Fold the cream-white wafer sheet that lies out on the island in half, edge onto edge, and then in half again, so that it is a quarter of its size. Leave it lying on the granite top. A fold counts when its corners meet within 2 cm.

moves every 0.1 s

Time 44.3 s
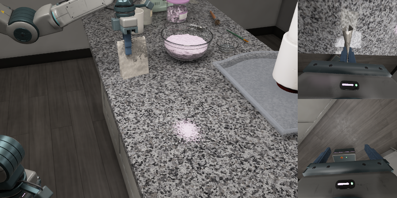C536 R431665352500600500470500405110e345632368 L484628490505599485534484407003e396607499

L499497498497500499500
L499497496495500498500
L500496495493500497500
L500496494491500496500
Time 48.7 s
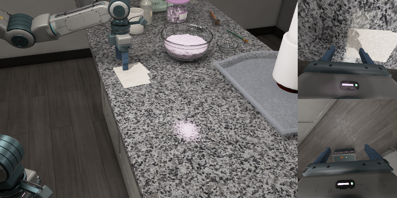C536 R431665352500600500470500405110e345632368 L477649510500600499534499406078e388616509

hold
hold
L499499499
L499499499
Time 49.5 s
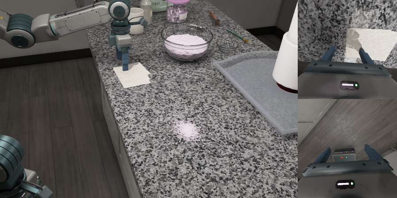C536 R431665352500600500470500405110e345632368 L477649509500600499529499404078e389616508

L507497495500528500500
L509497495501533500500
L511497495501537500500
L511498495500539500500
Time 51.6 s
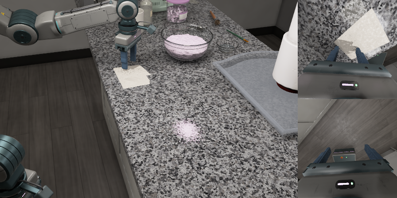C536 R431665352500600500470500404110e345632368 L483647505500600500458500409055e394610502

L486496490500475500500
L484499488500466500500
L482499487500461500500
L481498487500459500500
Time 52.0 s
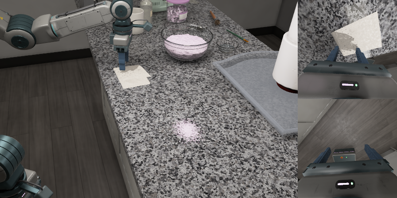C536 R431665352500600500470500405110e345632368 L479646502500600500493500400055e391615503

L483498488500463500500
L486498490500469500500
L490501494500480500500
L495505497500490500500
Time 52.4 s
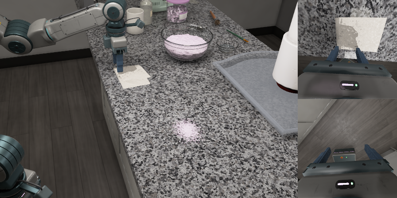C536 R431665352500600500470500405110e345632368 L474646498500600500531500405055e388620503

L497512499
L498518499
L498519499
L499516499
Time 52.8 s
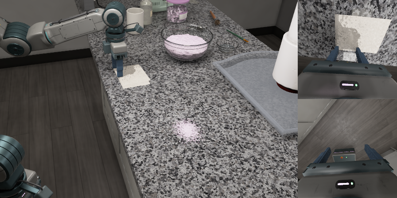C536 R431665352500600500470500405110e345632368 L473652498500600500534500406055e386622503

L499509499
hold
hold
hold
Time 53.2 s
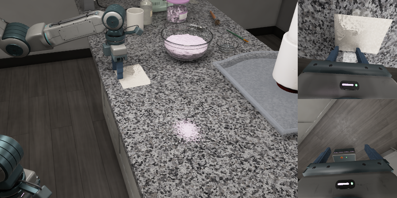C536 R431665352500600500470500405110e345632368 L473653498501600500534500406055e386622503

hold
L499495499
L499486499
L499478498
L500474496499500500527
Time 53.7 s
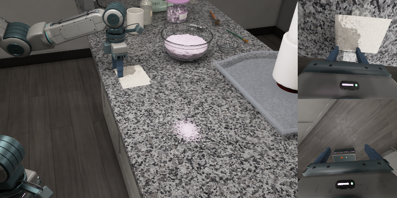C536 R431665352500600500470500405110e345632368 L474651498500600500534500406055e387621503

L503480485
L506489475500500500533
L506499475
L505505484
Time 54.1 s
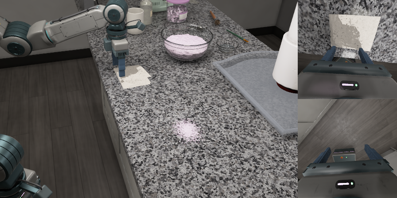C536 R431665352500600500470500405110e345632368 L475646492500600500534500406085e389619498

L501513494
L499518499
L498519500
L498516499
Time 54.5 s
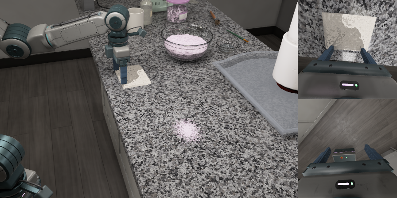C536 R431665352500600500470500405110e345632368 L476652490500600500534500406088e389621497

hold
L499504499
hold
hold
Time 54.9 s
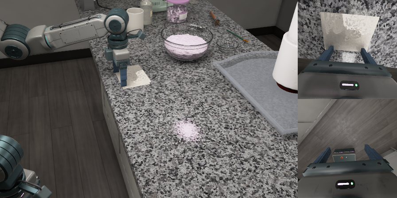C536 R431665352500600500470500405110e345632368 L476653490501600500534500406088e388621497

L499498499
L499491499
L499481499
L499472500500500499504
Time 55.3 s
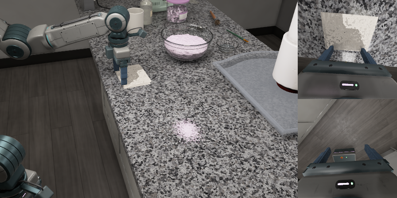C536 R432665352500600500470500405110e345632368 L476650490500600500534500406088e389621497

L496468499501500498500
L494469498502500495510
L492471496503500491500
L490473494505500486506
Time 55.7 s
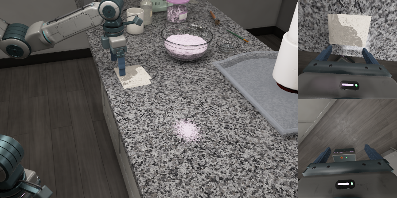C536 R431665352500600500470500404110e345632368 L475640490507600502534500406104e388621498

L487473492507500482500
L486475491507500481506
L487479493506500484500
L490485495504500488500
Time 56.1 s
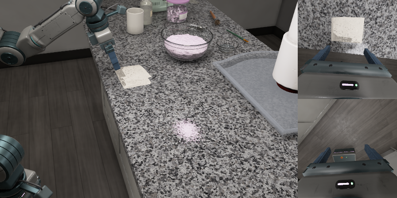C536 R431665352500600500470500405110e345632368 L471632487528595510534500406110e382629499

L494491497503500493500
hold
hold
hold
hold
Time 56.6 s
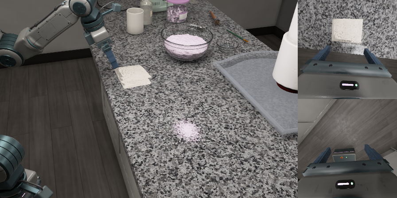C536 R431665352500600500470500405110e345632368 L470631487532594512534500406110e380631499

L505500506499500502479
L512502513498500505460
L523506524496500509460
L531508530495500512460
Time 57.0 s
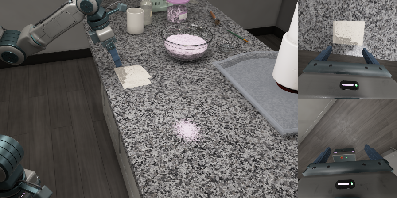C536 R431665352500600500470500405110e345632368 L474632491527596510534500406088e383627501

L533511533495500513462
L532511532495500513470
L528513530495500513500
L526514527495500512465
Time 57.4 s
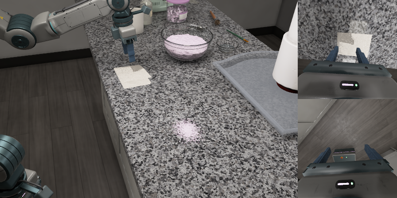C536 R431665352500600500470500405110e345632368 L486637502511599503534500406046e394611501

L520518521496500510500
L513521515498500507500
L506525508
L501527503
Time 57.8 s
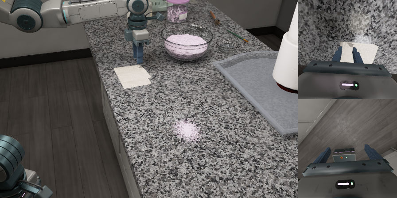C536 R431665352500600500470500404110e345632368 L492645508500600500534500406033e401596499

L499525500
L498521499
L498515499500500500500
L497510499
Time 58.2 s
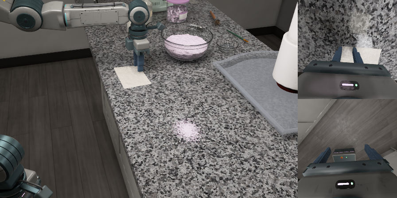C536 R431665352500600500470500405110e345632368 L493653509500600500534500406033e402595498

L497506499
L497506499
hold
hold
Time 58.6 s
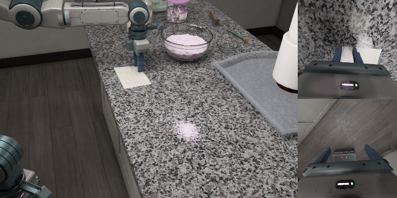C536 R431665352500600500470500405110e345632368 L493653509500600500534500406033e402593498

L497496499
L497485499
L498475499
L497469499
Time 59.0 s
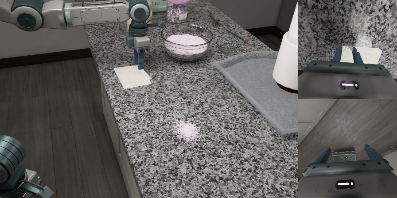C536 R432665352500600500470500405110e345632368 L493649509500600500534500406033e402595498

R497498499 L496475499
hold
hold
hold
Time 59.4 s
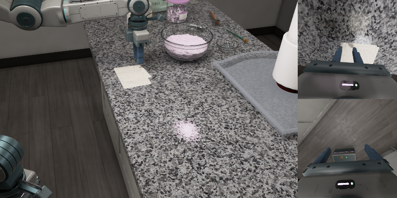C536 R431665352500600500470500405110e345633368 L492645508500600500534500406033e402594499

hold
hold
hold
hold
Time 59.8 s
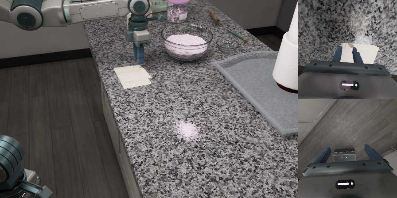C536 R431665352500600500470500405110e345632368 L492645508500600500534500406033e402594499

L489498494500500500508
L480499488500500500516
L468500481
L459500476500500500527
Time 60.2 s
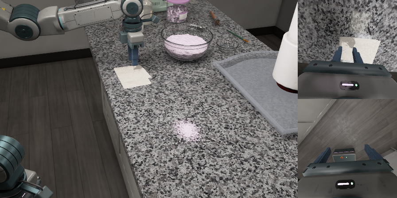C536 R431665352500600500470500405110e345633368 L486645504500600500534500406034e397604500

L457500475
L461501477
L474504484
L486509491
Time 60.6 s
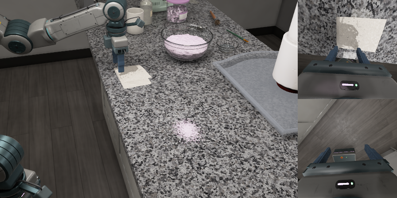C536 R431665352500600500470500405110e345632368 L474646498500600500534500406060e388619503

L495515496
L498520499
L499521500
L498517500
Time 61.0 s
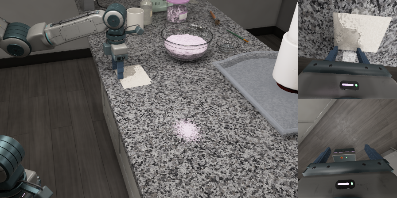C536 R431665352500600500470500405110e345632368 L474653497500600500534500406060e386622503

L498509499
hold
hold
hold
hold
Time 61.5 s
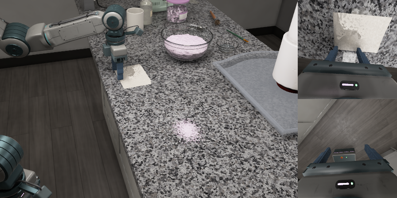C536 R431665352500600500470500405110e345632368 L474653497501600500534500406060e386622503

L499505500499500500496
L499505500499500500493
L498505501
L498505502500500501490
hold
L498506502
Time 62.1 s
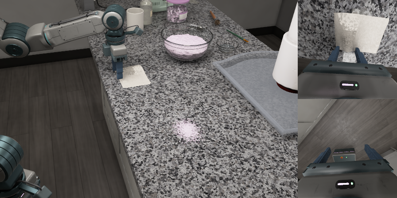C536 R431665352500600500470500405110e345632368 L473653498501600500534500406050e386622503

hold
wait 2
L499495500
L499485499
L500475498
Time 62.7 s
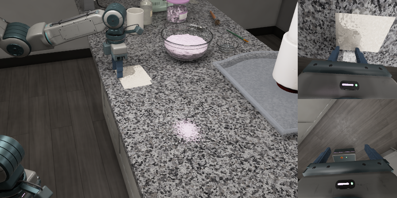C536 R431665352500600500470500404110e345632368 L474651498500600500534500406050e386622503

L499470497
L498476497
hold
hold
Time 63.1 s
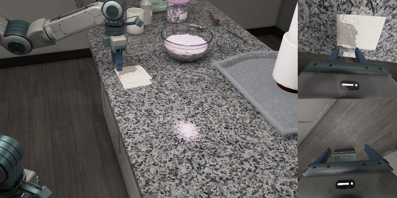C536 R431665352500600500470500405110e345633368 L473645497500600500534500406050e388620503

hold
hold
hold
hold
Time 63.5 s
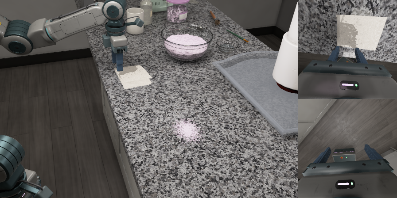C536 R431665352500600500470500405110e345632368 L474645497500600500534500406050e388620503

L498497500
L498497500
hold
hold
hold
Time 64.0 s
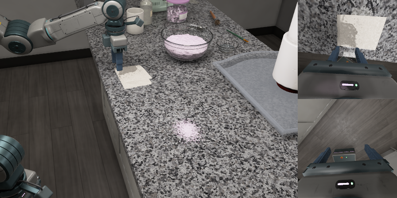C536 R431665352500600500470500405110e345632368 L473645498500600500534500406050e388620503

L509501505
L519504509500501500500
L521508510
L515512506
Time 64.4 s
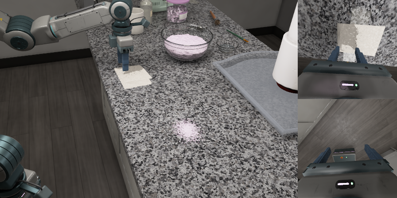C536 R431665352500600500470500405110e345632368 L479647500499600500533500406050e391615502

L506516503500501499500
L501518501
L498517500
L499514499
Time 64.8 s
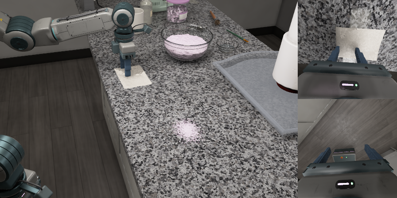C536 R431665352500600500470500405110e345632368 L480653501500600500533500406050e391615501

L499509499
hold
hold
hold
L499495499
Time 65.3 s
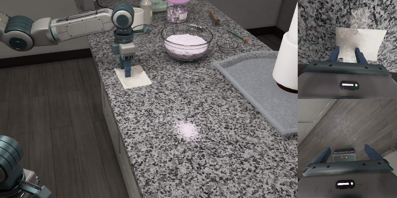C536 R431665352500600500470500405110e345632368 L481653501500600500533500406050e391615501

L500485499
L504479501
L507478502
L511485504
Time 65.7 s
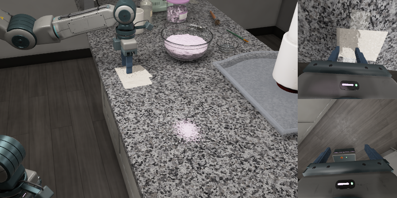C536 R431665352500600500470500405110e345632368 L482649501500600500533500406050e393613501

L515494505
L512506504
L507515502
L501520500
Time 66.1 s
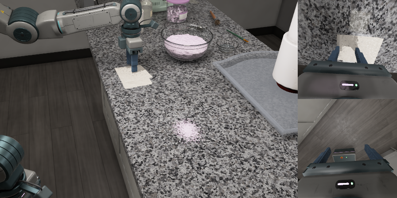C536 R431665352500600500470500405110e345633368 L487650503500600499533499406050e397607499

L499518500
L497511499
L497506499
hold
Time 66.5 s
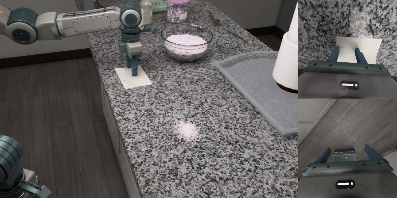C536 R431665352500600500470500405110e345632368 L487653503501600500533500406050e396607499

hold
hold
L498496500
L498487500
L499478500
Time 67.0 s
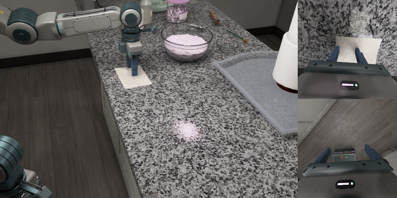C536 R431665352500600500470500405110e345632368 L487653503500600500533500406050e396607499

L499472499
L498477499
hold
hold
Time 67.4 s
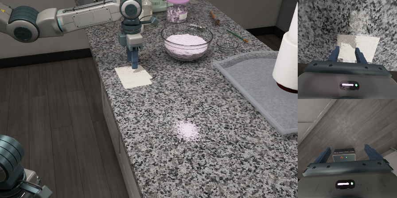C536 R431665352500600500470500404110e345633368 L487645503500600500533500406050e397606499

hold
hold
L498498499
hold
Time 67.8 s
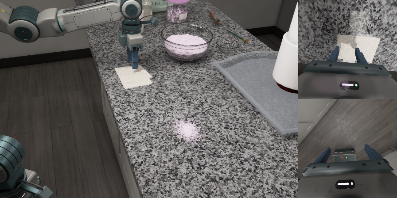C536 R431665352500600500470500405110e345632368 L487646503500600500533499406050e397606499

L497496498500502500500
L498495497500505500500
L500494494500510500507
L500493492500515500500
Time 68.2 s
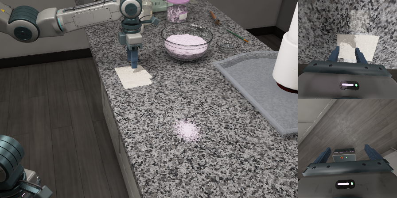C536 R431665352500600500470500405110e345632368 L487645502500600499528499404050e397605499

L500494490500520500512
L500495489500524500500
L501496487500528500515
L502496486500531500500
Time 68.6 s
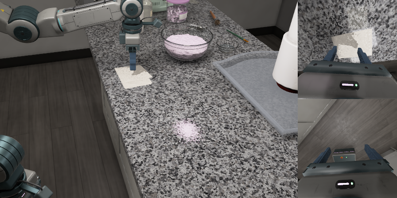C536 R431665352500600500470500405110e345632368 L488644499500600499501499400067e398605497

L502497484500534499505
L502497483500536499500
L502498482500538500505
L502497483500538500500
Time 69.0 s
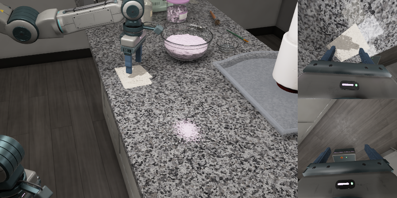C536 R431665352500600500470500405110e345632368 L489643493500600499459499409077e399604493

L502497483500537500505
L502497483500536500500
L502498485500533500504
L501498487500529499500
